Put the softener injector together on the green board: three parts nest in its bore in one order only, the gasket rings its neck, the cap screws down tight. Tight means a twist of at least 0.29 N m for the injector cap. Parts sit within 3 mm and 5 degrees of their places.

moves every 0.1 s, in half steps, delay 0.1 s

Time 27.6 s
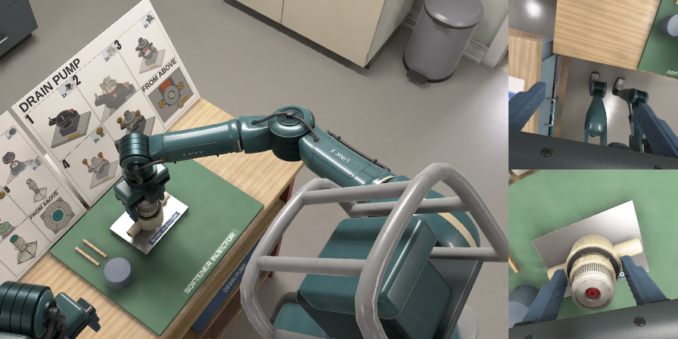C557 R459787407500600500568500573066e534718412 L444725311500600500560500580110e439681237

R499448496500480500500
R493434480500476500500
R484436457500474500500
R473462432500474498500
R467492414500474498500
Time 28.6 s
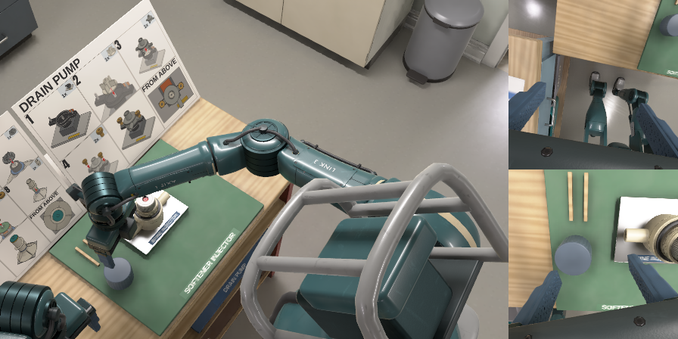C557 R448780378500600501531499595081e521714401 L444725311500600500560500580110e439681237

R488542472500476500500
R496526491500486500500
hold
hold
hold
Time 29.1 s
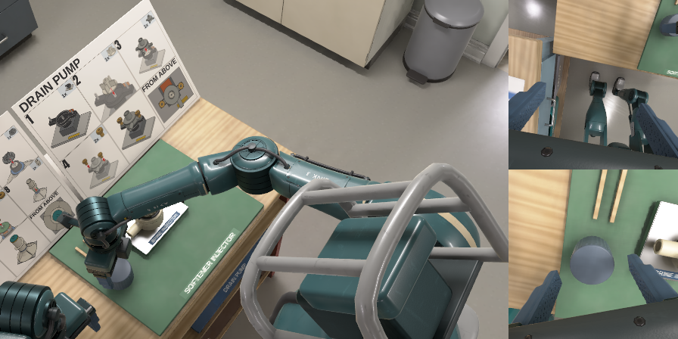C557 R446787372500600501518499598081e517718394 L444725311500600500560500580110e439681237

R502516499
R503532497
R503540497
R500536498
R500528500
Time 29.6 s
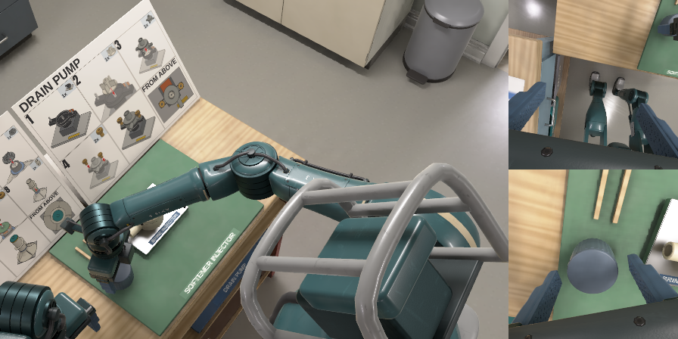C557 R447794372500600501518499598081e517721393 L444725311500600500560500580110e439681237

R500520500500500500471
R500510500500498500500
R500504500500494500500
hold
hold
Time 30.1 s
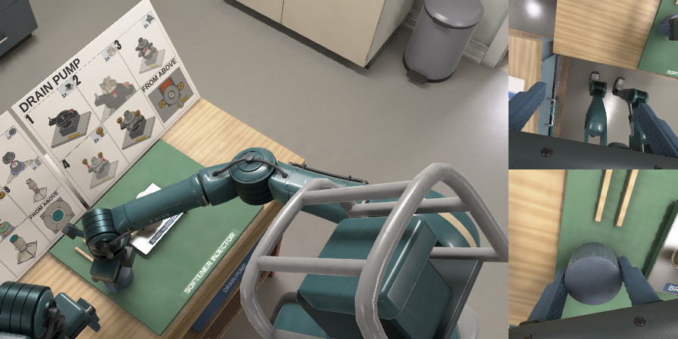C557 R447797372500600501515499599058e517723392 L444725311500600500560500580110e439681237

R500476502
R501450504500502502494
R506424516 L500500500
R513414530
R519416550
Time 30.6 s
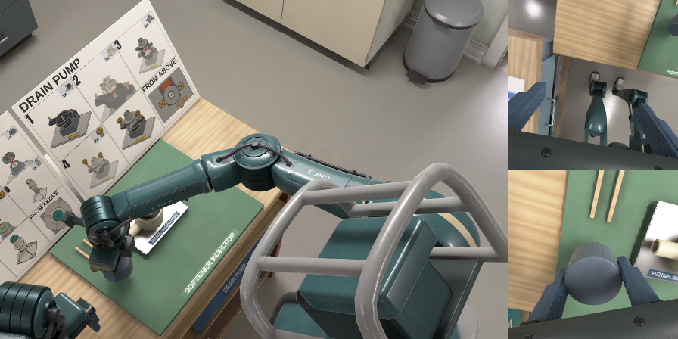C557 R448785374499600501516499599058e518718396 L444725311500600500560500580110e439681237

R524430563499502498500
R529444577
R531456584
R532472590500502500500
R533486586
